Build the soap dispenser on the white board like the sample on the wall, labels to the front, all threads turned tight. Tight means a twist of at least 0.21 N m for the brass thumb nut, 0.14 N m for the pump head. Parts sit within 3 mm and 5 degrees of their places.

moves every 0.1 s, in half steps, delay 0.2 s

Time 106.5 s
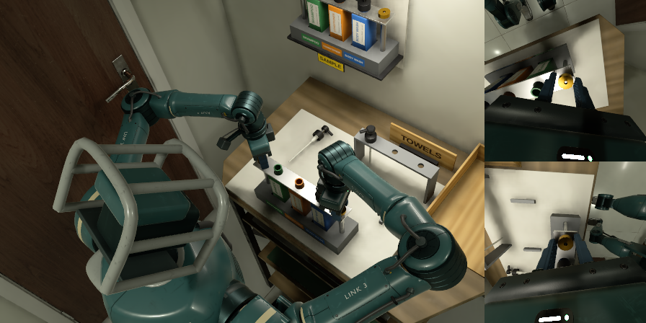C553 R504759394500600500464500407034e536685328 L459760437500600500465500594034e387715457

R500500500500388500500 L500500500500388500500
R500502500500388500500e504512499 L500500500500388500500
R500502500500388500500 L500500500500388500500
R500500500500386500500 L500500500500388500500
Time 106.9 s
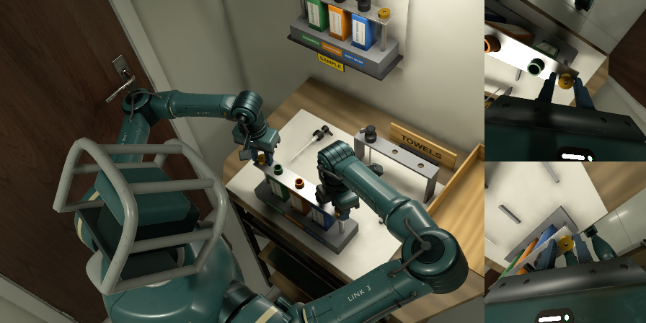C553 R504759394500600500545500411034e537689328 L459760437500600500407500536034e387715457

R500500500500388502500 L500500500500390500500
R498500500500388502500e505512497 L500500500500388500500
R500500500500388500500 L500500500500388500500
R500500500500388500500 L500500500500386500500
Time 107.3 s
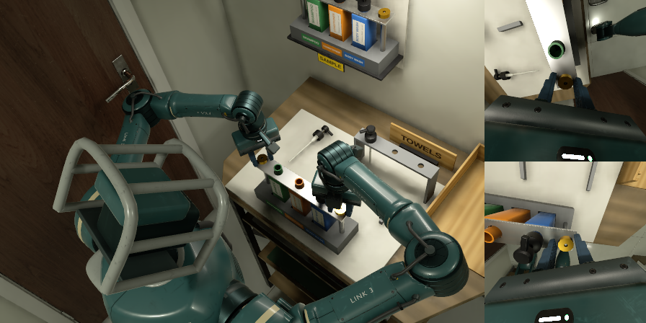C553 R504759394500600500596500473034e538692328 L459760437500600500410500456034e387716457

R500500500500388500500e502508499 L500500500500388500500e500496500
R500500500500388500500 L500500500502388500500
R500500500500388502500 L500500500502388500500
R500500500500388502500 L500500500500388500500
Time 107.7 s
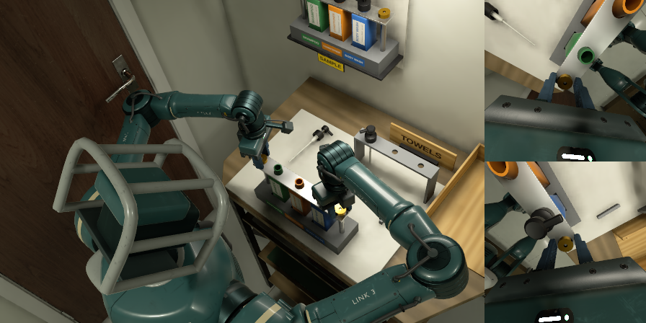C553 R504759394500600500585500553034e539694328 L459760437500600499473499404034e387716457

R500500500500388500500e502506499 L500500500500388500500
R500500500500388500500 L500500500500388500500
R500500500500388502500 L500500500500388500500
R500502500500388502500 L500500500500388500500
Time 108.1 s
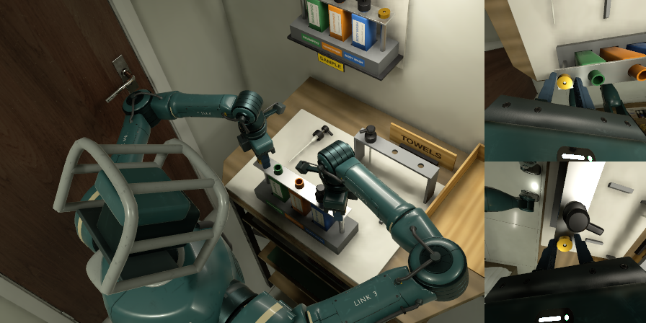C553 R504759394500600500517499598034e539696327 L459760437500600500553500415034e387716457

R500500500500388500500e500502502 L500500500500388500500
R500500500500388500500 L500500500500388500500
R498500500500388500500 L500500500500388500500
R500500500500388500500 L502500500500388500500e502492500
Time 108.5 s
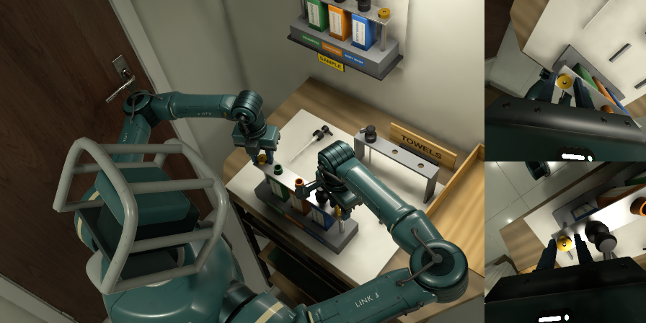C553 R504759394500600500439500579034e540698327 L459760437500600500598500482034e387717456

R500500500500392500500 L502500500500392500500
R500500500500422502500 L500500500500422502500
R500500500500458502485 L498500500500458502485
R500500500500502500500e500492498 L500500500500502500500
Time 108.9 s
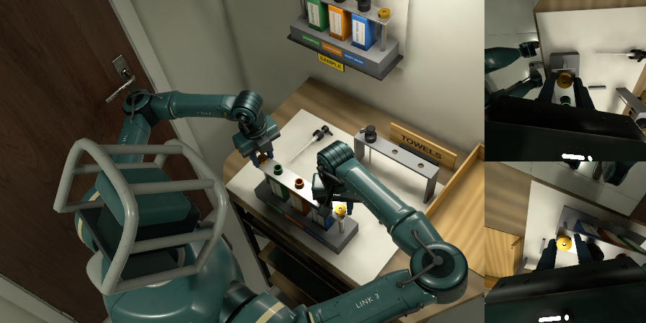C553 R504759394500600501400500509034e540700327 L459760437500600500580500560034e387716457

R500500500500540498500 L500500500500540500500
R498500500500576500500 L500500502500576500500
R498500500500600500500 L500500502500600500500
R498500500500610500492 L501500502500612500492
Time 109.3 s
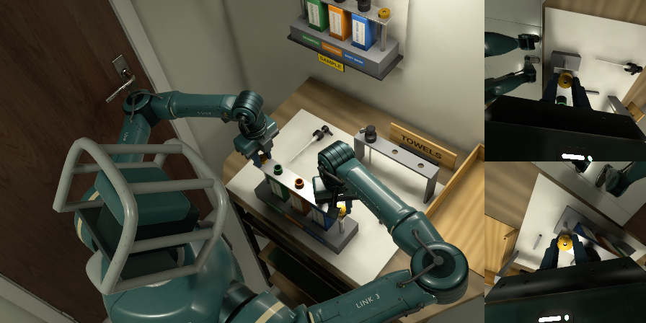C553 R504759393500600501400500505025e540700327 L459760437500600500577501563025e387716457

R498500501500612500500e498488501 L501500502500614500500
R498500501500614500500 L501500502500614500500
R496500501500614500500 L503500503498616500500
R496500501500612500500 L503500503498614500500
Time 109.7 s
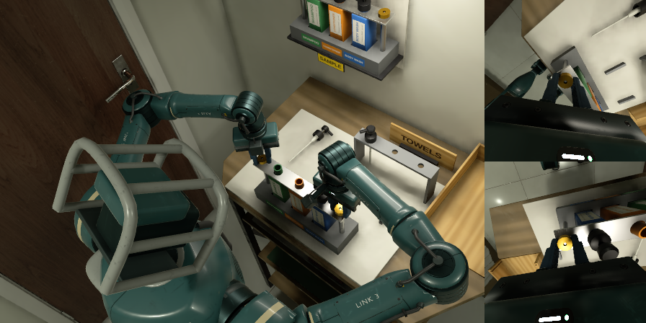C553 R504759393500600501432500573025e540699327 L459760437499600500600501492025e387716457

R498500501500612500500e495484505 L504500501500614498500
R498500501500614500500 L506500501500614498500
R497500503500616500500 L506500501499616498500
R497500503500614500500 L506500499499616498500
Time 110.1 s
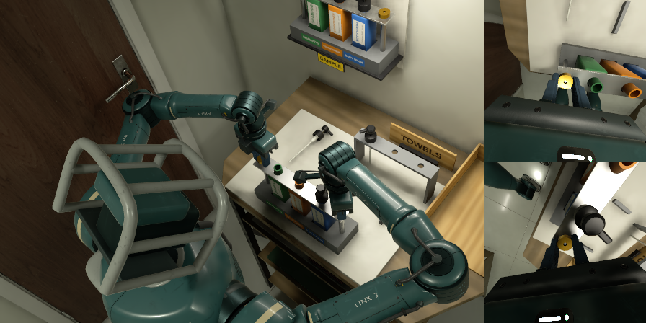C553 R504759393500600501508499600025e540697327 L458760437499600500561501421025e387716457

R497500503500612500500 L506500499499614498500
R497500503500614500500e495484505 L506500499498616500500
R497500503500614500500 L507500498496616499500
R499500504500614500500 L507500498496616499500
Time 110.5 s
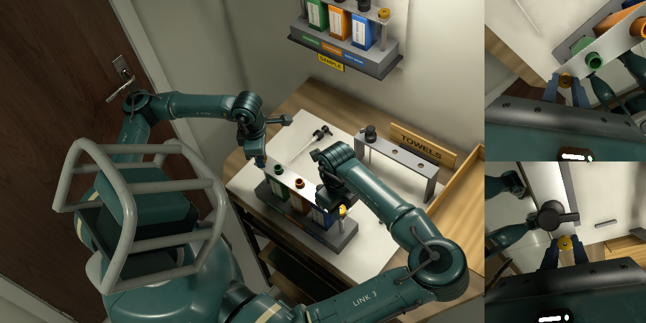C553 R504759393500600500579500561025e539695327 L458760437499600501483501402025e387716457

R499500504500614500500 L505500497496616499500
R499500504500614498500e493484504 L505500495496614499500e499494498
R499500504500616498500 L505500495496616499500
R499500504500614500500 L503500495498616500500
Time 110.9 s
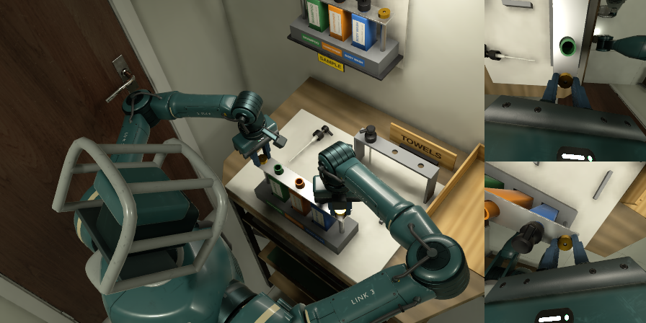C553 R504759393500600500598500482025e539692327 L458760438499600501415500447025e387716457

R501500504500614500500e493480504 L503500497498616500500
R500500502500594500490 L502500499498596500490
R500500502500568498490 L502500500498568500490
R498500501500538500490 L502500499500540500490
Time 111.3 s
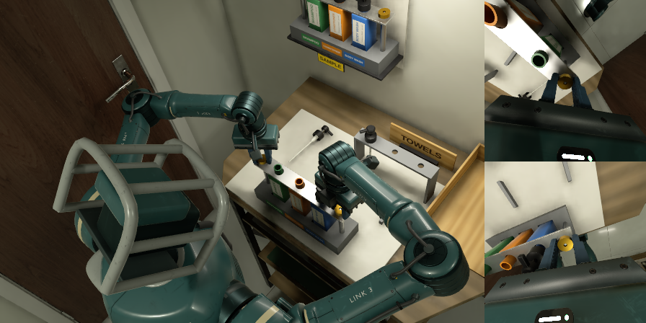C553 R504759393500600500554500416028e537689328 L459760437499600500403499526027e387716457

hold
hold
hold
hold
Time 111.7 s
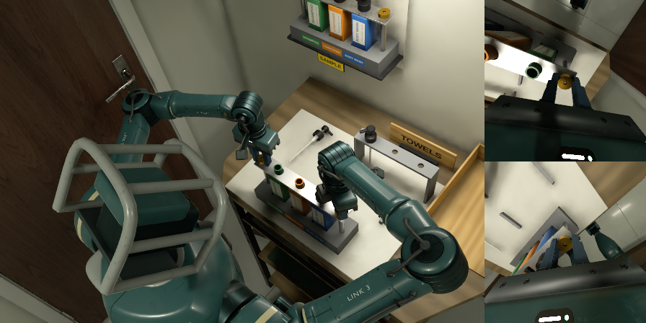C553 R504759393500600500525500403025e537687328 L459760437499600500416499554025e387716457

R500500502502516500500 L504500501498518500500
R500500502502532500500 L504500501498536500500
R499500504500540500500 L502500499500542498500
R501500504500540500500 L502500499500540498500
R501500502500526500500 L502500499500528500500
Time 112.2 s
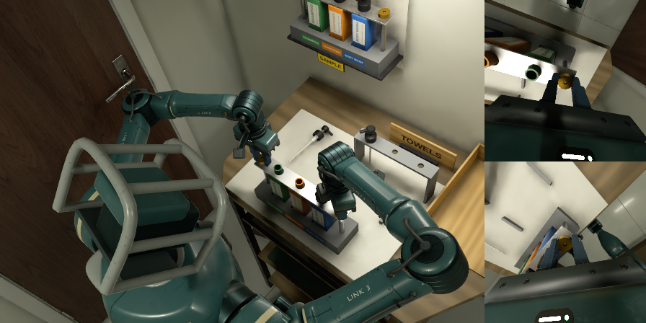C553 R504759393500600501515501401026e537687328 L459760437499600499423500564025e387716457

R501500502500512500500 L502500499
hold
hold
L502500499500522500500
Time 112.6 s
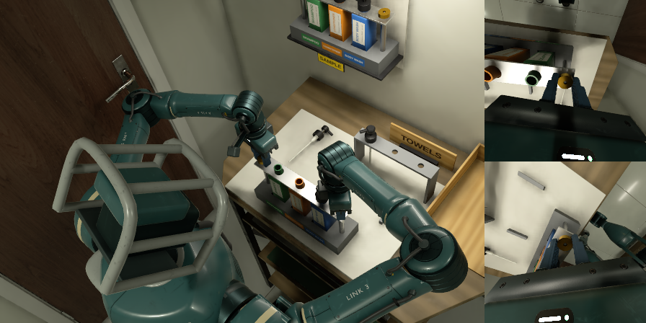C553 R504759393500600500497500400026e537686328 L459760438499600500435499576026e387716457

L502500499500538500500
L502500499498544500500
L500500498498542500500
L500500498500528500500
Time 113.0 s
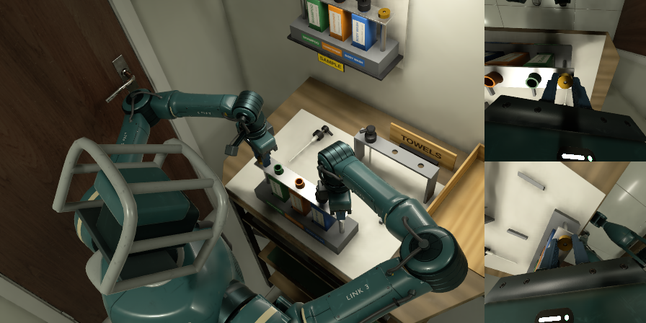C553 R504759393500600500497500400026e537686328 L459760438499600500444499583027e387716457

hold
hold
R500500502502502500511 L502500499500502500511
hold
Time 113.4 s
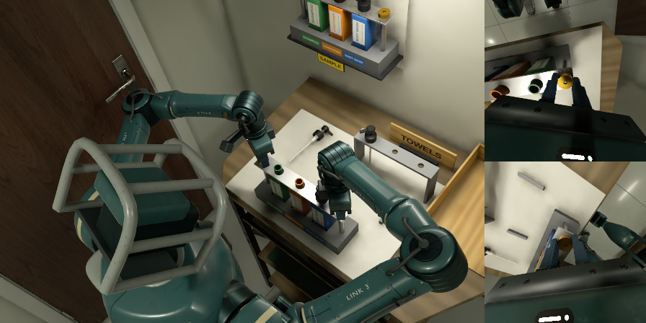C553 R504759393500600500497500400026e537686328 L459760437499600500461500592026e387716457

R501500502500502500500
R502500500
hold
hold
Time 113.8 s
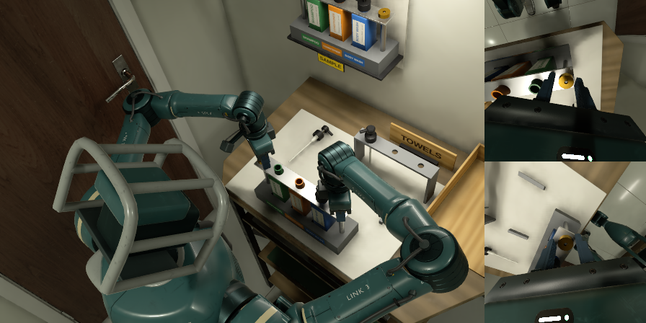C553 R504759394500600501496501400037e537686328 L459760437499600500461500592037e387716457

R500500500
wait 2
R500488500 L500486500
R500472500500498500513 L500470500498498500500
R496446501500490500500 L499456504492488498500
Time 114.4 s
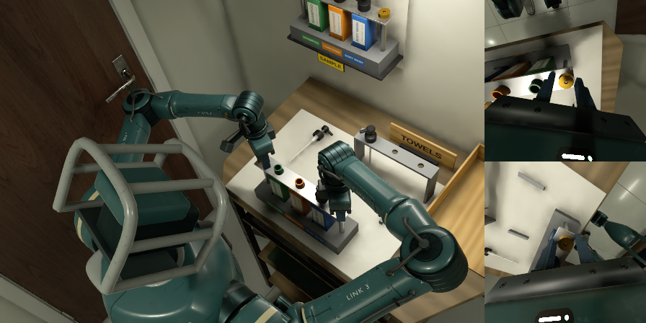C553 R504759394500600501496501400037e537686328 L459760437499600500461500592037e387716457

R491426504500478500500 L500452510486476499500
R484430517500454500500 L500458518481464502500
R477450534500428500500 L502470525475454500500
R470482548500418500500 L503478532473450500500
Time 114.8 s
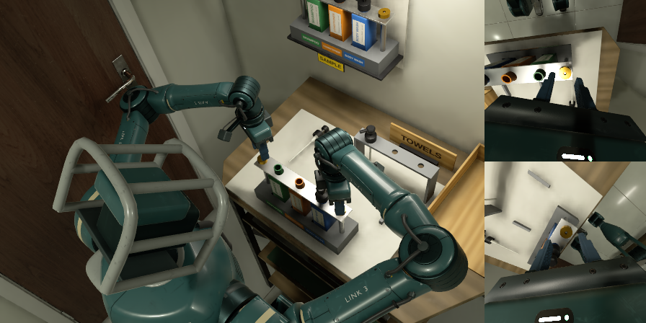C553 R503747394500600501508501400050e536682327 L459750439500600493450507587037e387713457

R465512551500420500500e490508533 L504482536471450499500e482496500
R470540530500434500500e488522542 L505486538471450499500
R478558505498454500500 L505488540473452502500
R486554497500474500500 L508492545473452502500
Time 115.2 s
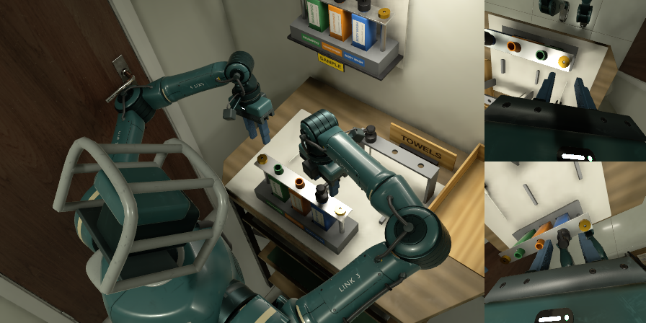C553 R496745403500600501562501421050e532682335 L460746446507596473423522560037e384712457

R495538497 L507494547473450500500
R499522498500498500500 L505496547473450500500
R500512498 L507498547473450500500
L509500549473452500500
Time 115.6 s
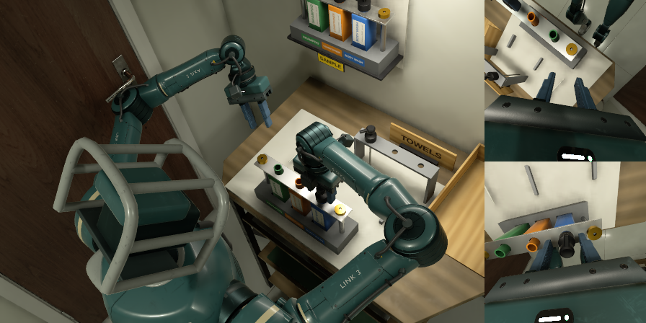C553 R494755403500600500574500432050e532688339 L461744455519589459407530522037e381713457

L508500551473452500500
R500500500 L508502551473450500500
L508502551473450500500
L508502551473450500500
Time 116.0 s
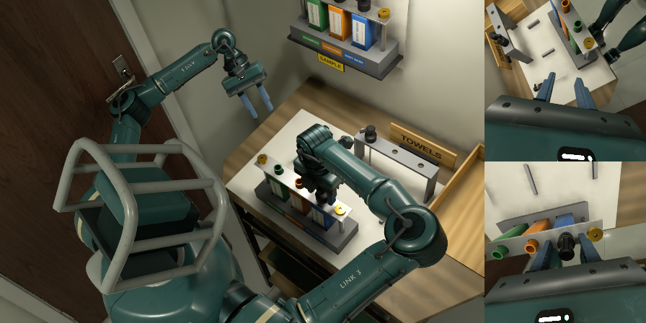C553 R494756403500600500574500433050e532689339 L462744466536580451407531481037e379716457

L509504554471450499500
L509504556471450499500
L509502558473452500500
L508504560473450500500
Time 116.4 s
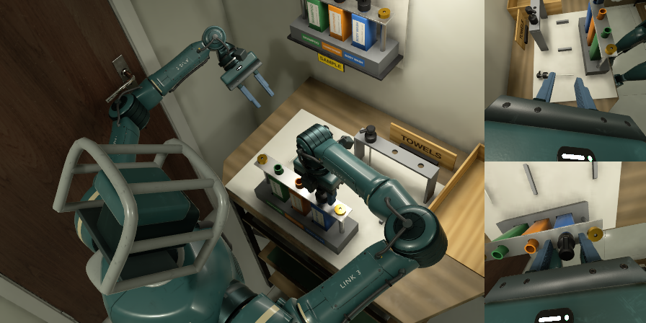C553 R494756403500600500574500433050e532689339 L464744478555569452421523442037e377718456

L510502560475452500500
L507502557477458501500
L507502549482466500500
L505502532488476499500
